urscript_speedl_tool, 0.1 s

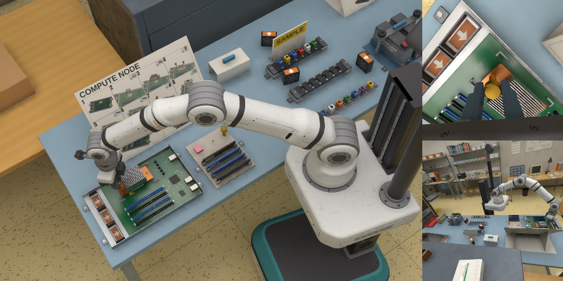R -401 1483 798, 0 100 0, 14 0 99, 23. Base. Camera 1558, -5 84 54, 100 6 0

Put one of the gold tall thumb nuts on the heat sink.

speedl(in_tool([-0.010, -0.001, 0.000, -0.02, 0.08, 2.09]), a=5)
rq_move(216)
set_base([0.000, 0.000, 0.00])
